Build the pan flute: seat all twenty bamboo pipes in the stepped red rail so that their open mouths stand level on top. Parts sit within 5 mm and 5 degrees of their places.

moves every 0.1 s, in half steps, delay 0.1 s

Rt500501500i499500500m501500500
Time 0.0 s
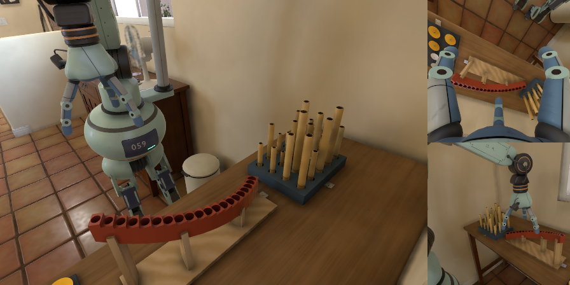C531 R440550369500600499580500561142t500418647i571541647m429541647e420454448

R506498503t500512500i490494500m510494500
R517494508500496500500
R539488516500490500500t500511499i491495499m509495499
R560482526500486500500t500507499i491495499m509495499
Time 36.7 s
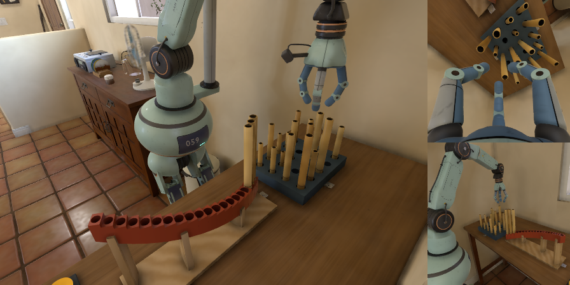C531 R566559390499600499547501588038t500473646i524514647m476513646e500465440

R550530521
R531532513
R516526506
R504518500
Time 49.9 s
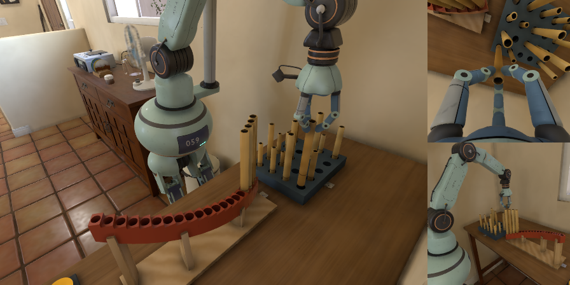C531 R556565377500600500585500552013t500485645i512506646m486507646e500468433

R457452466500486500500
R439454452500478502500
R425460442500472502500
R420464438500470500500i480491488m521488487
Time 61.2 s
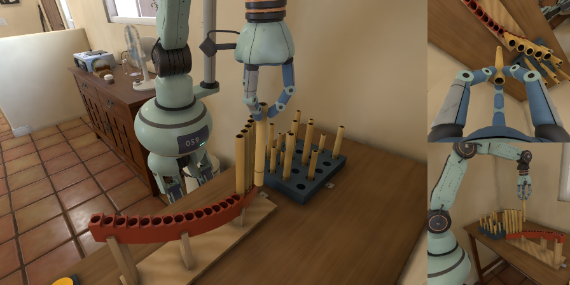C531 R516545348500600500559499581013t500487646i512508646m487508646e484465427

R447516507
R461522524
R475524526
R488522517
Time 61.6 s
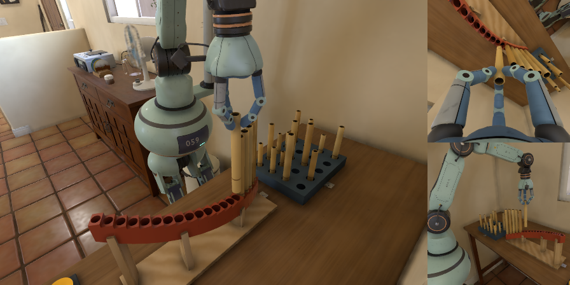C531 R507549351500600499560500580013t500487646i512508646m487508646e480462431

R497516508
R500510502
hold
hold
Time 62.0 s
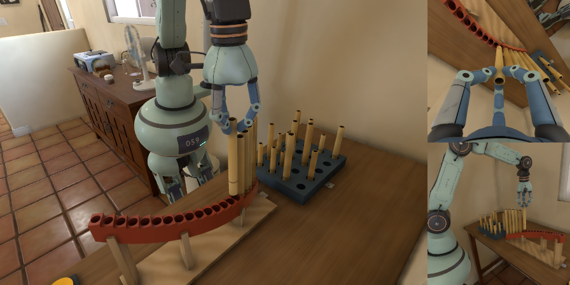C531 R507552352500600499560501580013t500487646i512508646m487508646e480462431

hold
R504504504
R507510509
R507510509
R505510507
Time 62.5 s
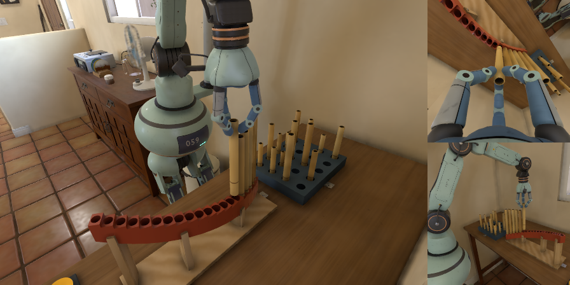C531 R508553354500600499560501580013t500487646i512508646m487508646e481462431

R504512502
R502518500
R500520500
R500518502
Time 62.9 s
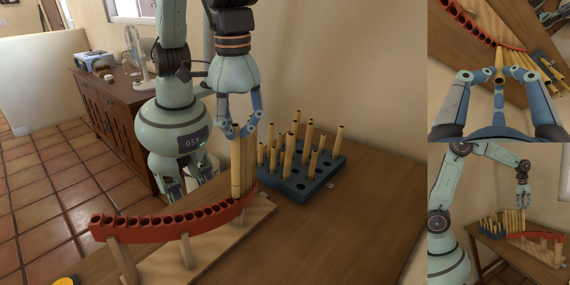C531 R508557354500600499560501580013t500487646i512508646m487508646e481462431

R500512500
R500504500t499515492i480492488m521489487
hold
hold
R498508500
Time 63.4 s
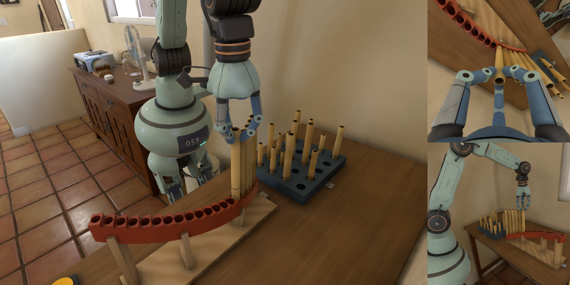C531 R508558354500600499560501580013t500487646i512508646m487509646e481463430

R498516500502500498500
R498524500
R498528500
R500526500
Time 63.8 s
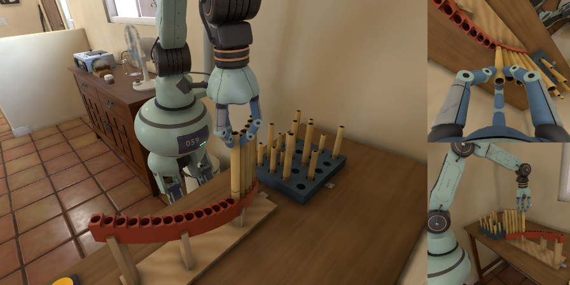C531 R508562354501600500560499580013t500488646i512508646m487509646e482464428

R500520500
R500510500
hold
hold
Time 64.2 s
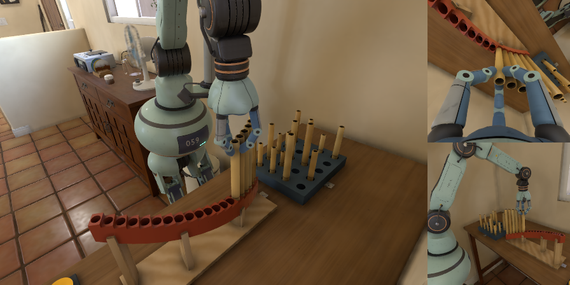C531 R508565354501600500560499580013t500487646i512508646m486509646e482464428

hold
Rt500507497i489496495m511495495
R500500500t500499500i499500500m501500500
R500498500t500498500i502501500m498501500
R500496500t500496500i503502500m497502500
R500484500t500489500i509505500m491505500
R500472500t500488500i510505500m490505500
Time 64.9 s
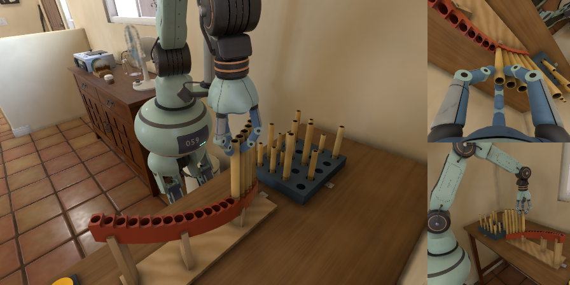C531 R508564354501600500560499580022t500482646i516510646m482511646e482464428

R504460502t500492500i507503500m494502500
R513456507500502500500m498500500
R532462521500506500500
R553472533500512500500
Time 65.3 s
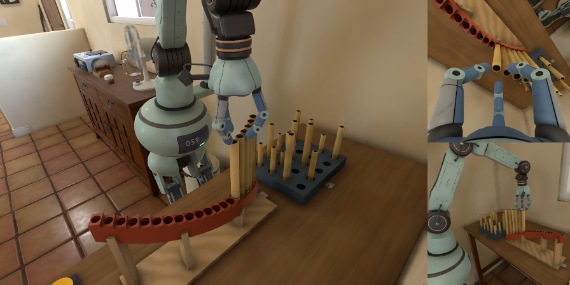C531 R511555356501600500562500579037t500474646i523514646m476513646e481462432

R572484547500518500500
R583494557500522500500
R588504563500526500500
R584516565502528500500
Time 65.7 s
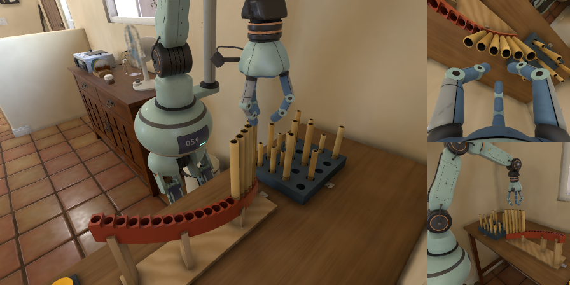C531 R526553367500600499572500570037t500474646i523514646m477513646e484460436

R578530564502528500500
R570542563500528500500
R558550558500524498500
R547552551500518498500
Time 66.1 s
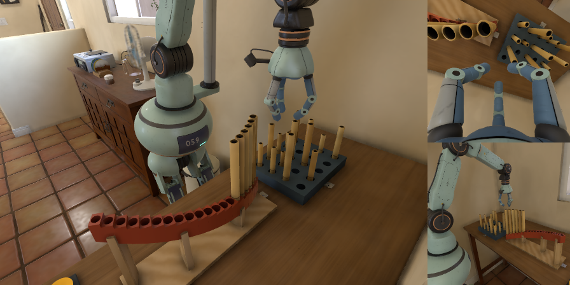C531 R542561380500600500585501553037t500474646i523514646m477513646e490461439

R533548535502512498500
R522544522502508500500
R509532511500504500500
R502522504
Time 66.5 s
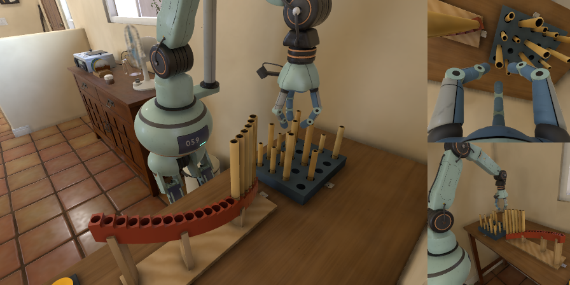C531 R549571387500600500589500546037t500474646i523514646m477513646e495463439

R500510500
hold
hold
hold
R500510500
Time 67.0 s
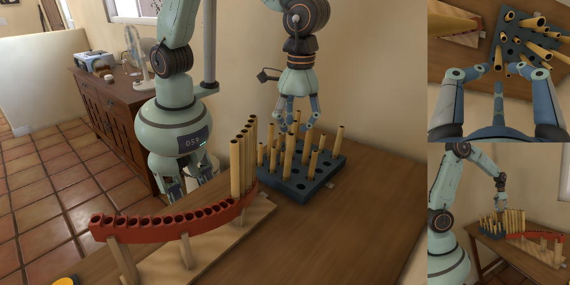C531 R549573388500600500589500546037t500474646i523514646m477513646e496464438

R500522500
R502534500
R500540500
R500534500
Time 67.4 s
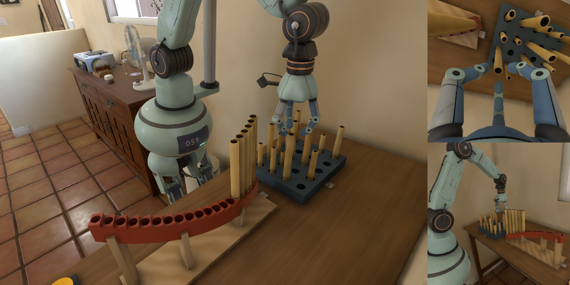C531 R549578388500600500589500546037t500474646i523514646m477513646e498466436

R500522500
R500510500
R500504500
hold
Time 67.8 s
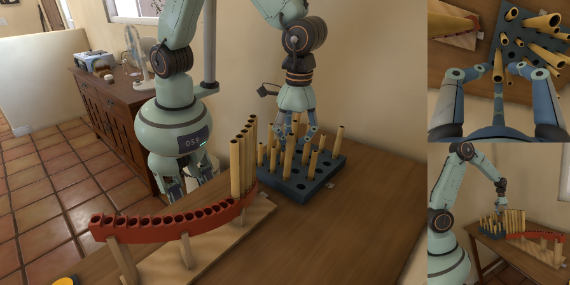C531 R549582388500600500589500546037t500474646i523514646m477513646e499467435

hold
Rt500505500i496497500m505497500
Rt500511500i491494500m510494500
Ri491494500m510494500
Rt500501500i497499499m503498499
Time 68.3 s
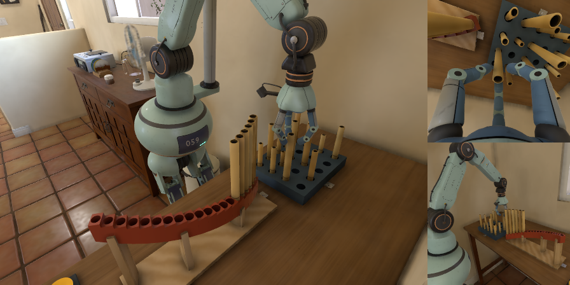C531 R549582388500600500589500546024t500481646i518510646m482510647e499467435

Rt500506497i490495495m510495495
Rt500502500i497499499m504498499
Rt500509497i490494496m511494495
Rt500514494i484490491m517490490
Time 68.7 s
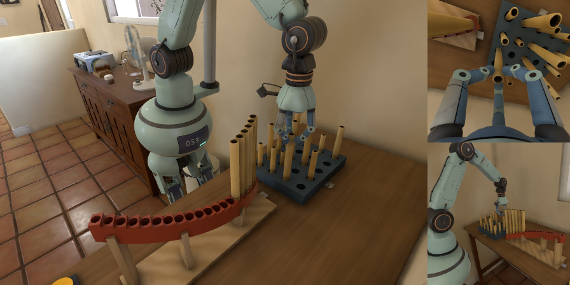C531 R549582388500600500589500546015t500484646i514508645m487508646e499467435

R500498500t500516491i481489487m520488487
R500486500i481489489m519489488
R500470500m518489488
R500450500t500515492i482489489m517488488
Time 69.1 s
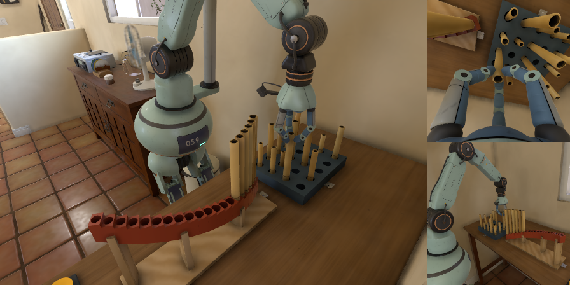C531 R549581388500600500589500546012t500485646i512507645m489507645e499466435

R498434496
R494430483500498500500
R487436469500494500500
R471446447500490500500
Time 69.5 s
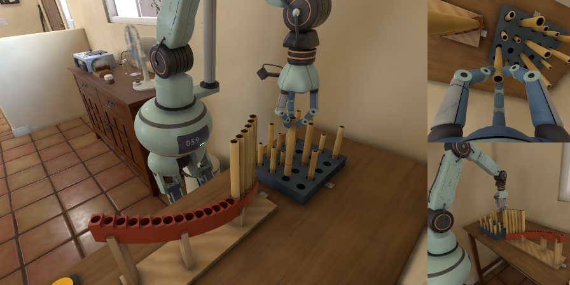C531 R548567385500600500588500547012t500485646i512507645m489507645e493462439

R455452427500486500500
R444458416500482500500
R440464416500478500500
R436470415500478500500
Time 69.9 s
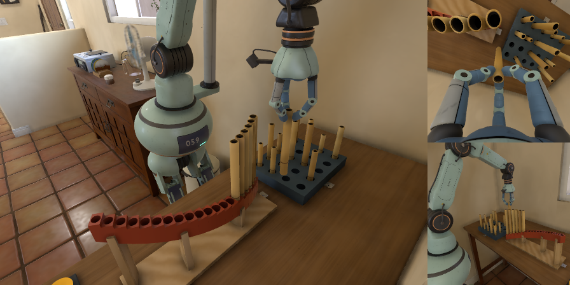C531 R538556369501600500582499557012t500485646i512508645m489507645e490463434

R432474417500478502500
R430478419500480502500
R427480422500480500500
R428482437498484500500m516487488
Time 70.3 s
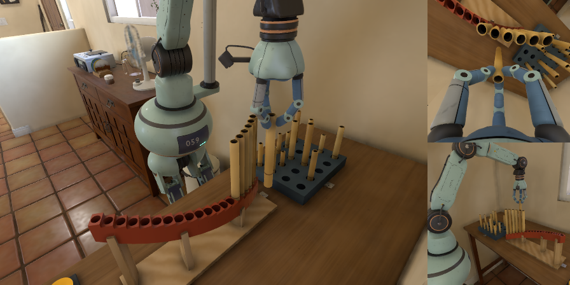C531 R523551352500600501572499569012t500485646i512508645m489507645e486467426

R429484451498488500500
R436488478498492500500
R443494502500496502500
R456504522500498502500
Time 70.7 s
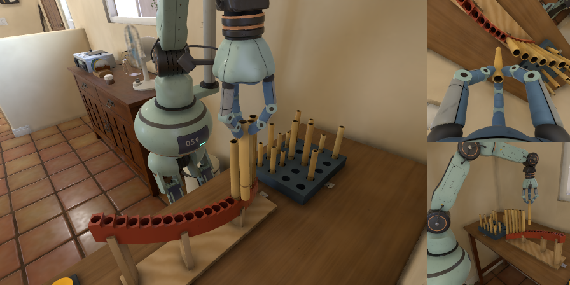C531 R508548343501600500566499575012t500485646i512507645m488507645e481466424

R471514529
R486518523
R495516510i483488488
R500512502
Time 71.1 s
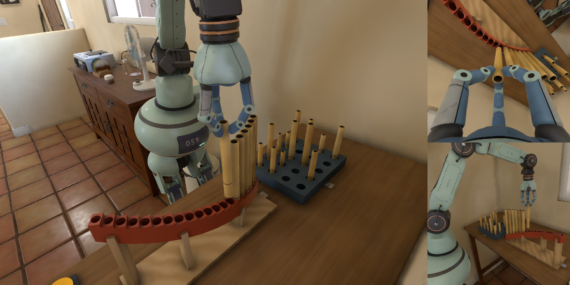C531 R503551348500600500566500576012t500485646i511507645m488507645e480464428

R500508500
hold
hold
hold
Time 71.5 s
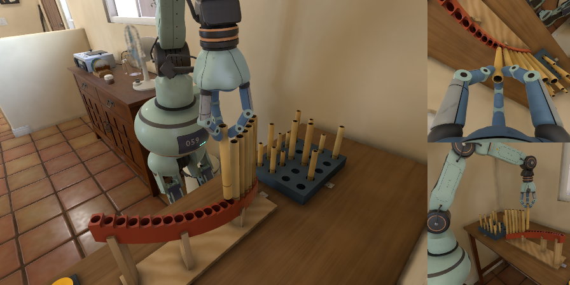C531 R503552348500600500566500575012t500484646i512507645m488506645e480464428

R504504504
R507508507500500502500
R509510509
R507508507498500502500
R504512504
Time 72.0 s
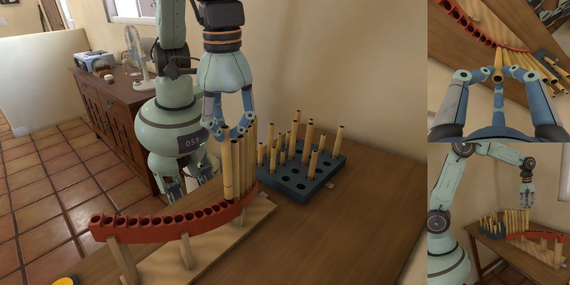C531 R504554349499600500566501575012t500484646i512507645m488506645e480464428

R500516502
R500520500
R500520498
R500512500
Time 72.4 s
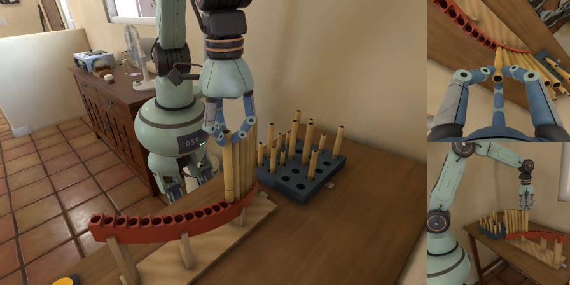C531 R504557350499600499566501575012t500484646i512507645m489506645e481464427

Ri484488488m516487489
hold
hold
R502508500
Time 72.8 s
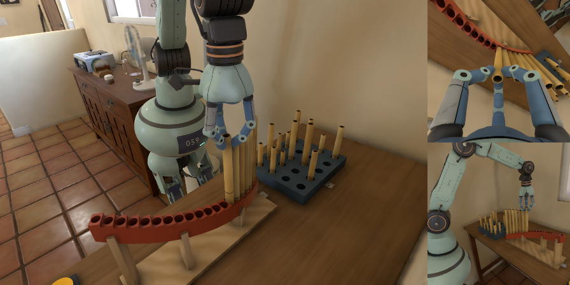C531 R504558350499600499566501575012t500484646i511507645m488506645e481464427

R504516500500500502500
R502524500
R502528500
R500524502
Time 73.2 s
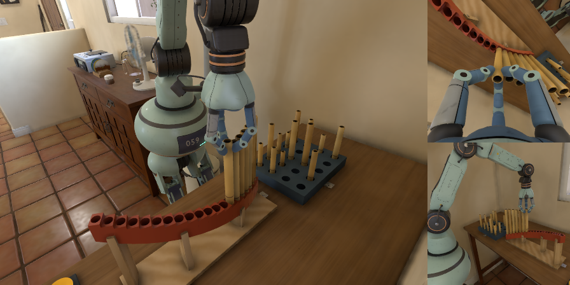C531 R505563350498600499566502575012t500484646i511507645m488506645e482465426

R500520502
hold
Ri485488489m516488489
hold
R500504498
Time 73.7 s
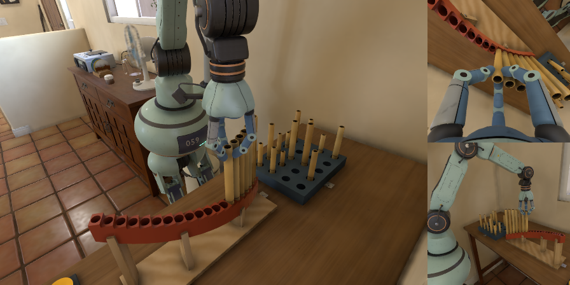C531 R505565350498600499566502575012t500484646i511507644m488506645e482466425

Rt500513494i488491493m512490493
R500502500t500504498i496497498m504497498
Rt500499500i501500500m499500500
R500500500t500497500i502501500m497501500
R500496498t500495500i504502500m496502500
R500484498t500491500i509505501m490506501
R502472500
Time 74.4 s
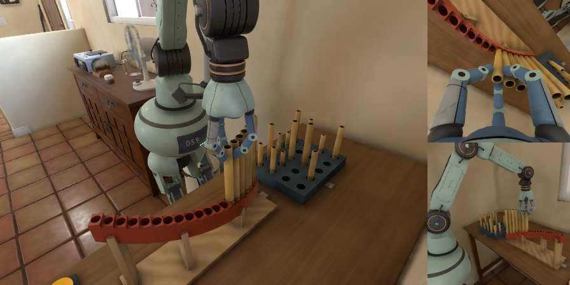C531 R505564350498600499566502575020t500479646i515508645m485508645e482465426

R506460505t500496500i506504501
R515454512m498502500
R536462526500502500500
R556474542500504500500i501501500m500501500
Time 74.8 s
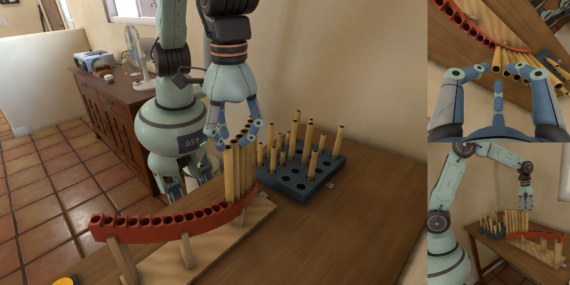C531 R506557351498600499566502575036t500473646i522513646m477512646e481464429

R573486554500506500500
R584496563500510500500
R588504567500512498500
R586510567502510498500
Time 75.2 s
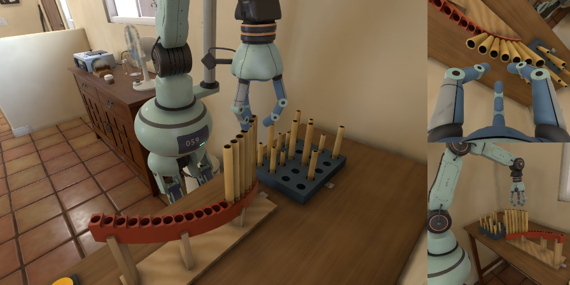C531 R524553364498600499570503571036t500474646i523513646m478513646e485461437

R585516571502512498500
R583522573500512498500
R581526572500512498500
R577530572502512498500
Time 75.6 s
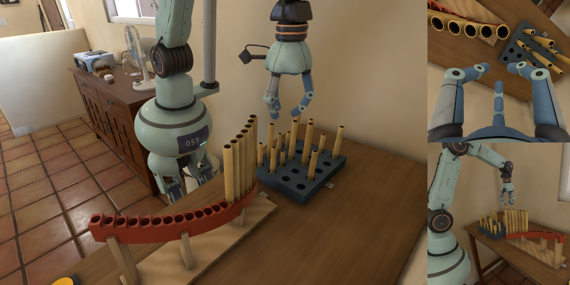C531 R540557378498600499575502566036t500474646i523513646m478513646e489461440

R577532572502512498500
R575534572500510496500
R568538565500508498500
R560538558500508498500
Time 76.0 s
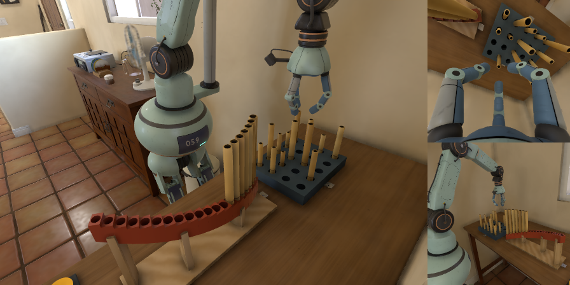C531 R559564395499600499581501558036t500474646i523513646m478513646e498463442

R546540543
R529538527502502498500
R515532514
R506522505
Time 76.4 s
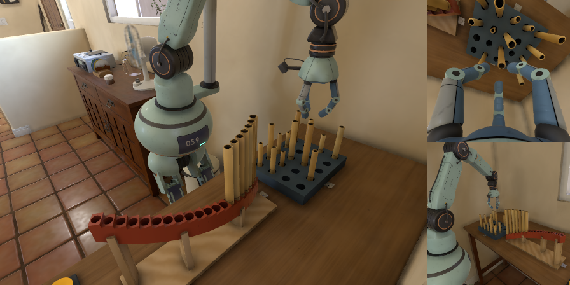C531 R568573404500600500583500556036t500474646i523513646m478513646e504466442

hold
R500502500
hold
hold
R500510500
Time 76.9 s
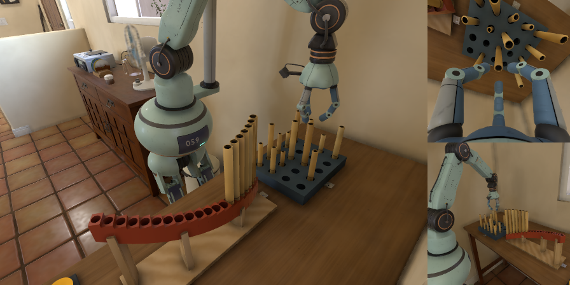C531 R568575404500600500583500556036t500474646i523513646m478513646e505466442

R500522500
R500534500
R500540500
R500534500
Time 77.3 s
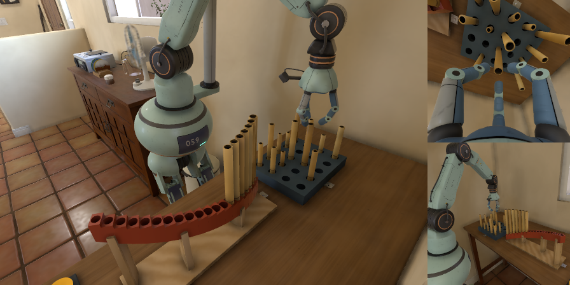C531 R568580404500600500583500556036t500474646i523513646m478513646e507469440

R500522500
hold
hold
R500500500
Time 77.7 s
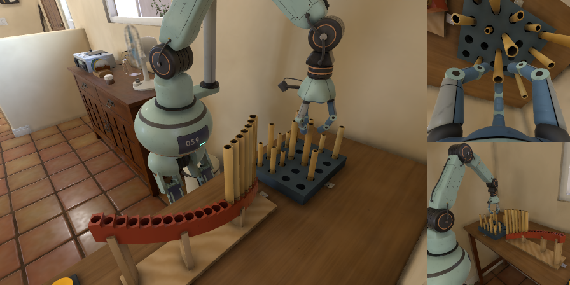C531 R568584404500600500583500556036t500474646i523513646m478513646e508470439

hold
Rt500505500i496497500m504497500
Rt500511500i491494500m510494500
Rt500511500i491494500
Rt500501500i497499499m503499499
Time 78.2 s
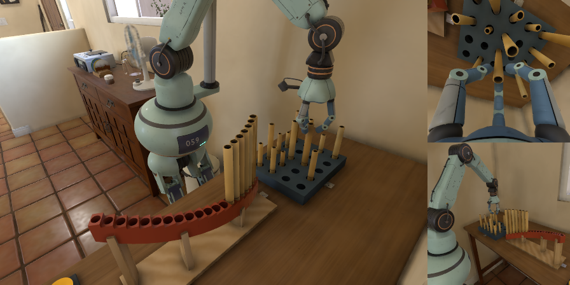C531 R568584404500600500583500556024t500481646i518510647m483510647e508470439

Rt500507497i490495495m510495495
Rt500502499i497498499m503498499
Rt500509497i490494496m510494496
Rt500514494i483490491m517490491
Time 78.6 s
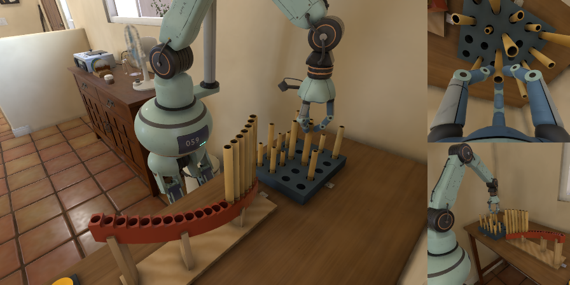C531 R568584404500600500583500556014t500484646i513508645m487508646e508470439

R500498500t500516492i480489488m520488487
R500488500i481490488
R500474500
R500454500
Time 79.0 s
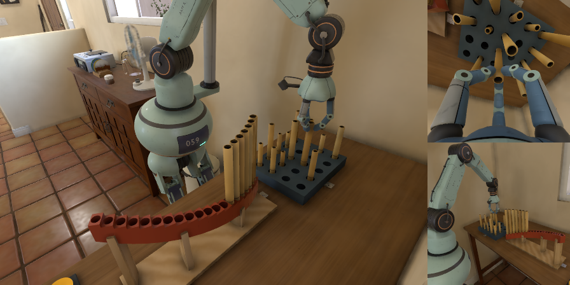C531 R568583404500600500583500556012t500486646i512506645m488507645e508469440

R498438498i482491489
R491438489
R480446476
R464452456500498500500
